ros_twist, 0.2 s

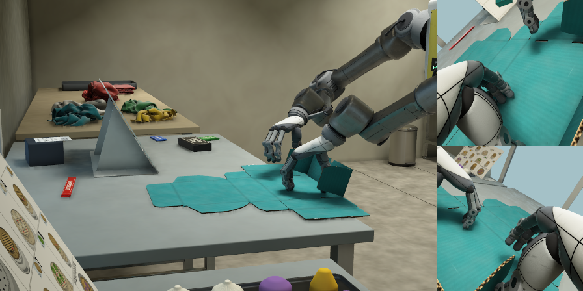R 576 -117 835, 18 34 -92, 87 38 31, 61, tips 12 12 134, 25 89 135, 6 88 135, -11 89 131. L 584 53 798, -1 -6 -100, -83 55 -2, 70, tips 11 -6 134, 25 -93 136, 6 -92 135, -11 -94 131. Base. Camera 1225 1448 1182, -27 -95 -18, -96 27 0

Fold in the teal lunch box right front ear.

right_twist: {linear: {x: -0.020, y: 0.114, z: 0.008}, angular: {x: 0.05, y: 0.32, z: 0.64}}
right_gripper: {position: 0.057}
right_thumb: {thumb_x: 0.005, thumb_y: 0.006, thumb_z: 0.000}
right_index: {index_x: 0.000, index_y: 0.000, index_z: 0.000}
right_middle: {middle_x: 0.000, middle_y: 0.000, middle_z: 0.000}
right_ring: {ring_x: 0.000, ring_y: 0.000, ring_z: 0.000}
left_twist: {linear: {x: 0.000, y: 0.000, z: 0.000}, angular: {x: 0.00, y: 0.00, z: 0.00}}
left_gripper: {position: 0.067}
left_thumb: {thumb_x: 0.000, thumb_y: 0.000, thumb_z: 0.000}
left_index: {index_x: 0.000, index_y: 0.000, index_z: 0.000}
left_middle: {middle_x: 0.000, middle_y: 0.000, middle_z: 0.000}
left_ring: {ring_x: 0.000, ring_y: 0.000, ring_z: 0.000}
cmd_vel: {linear: {x: 0.000, y: 0.000}, angular: {z: 0.00}}
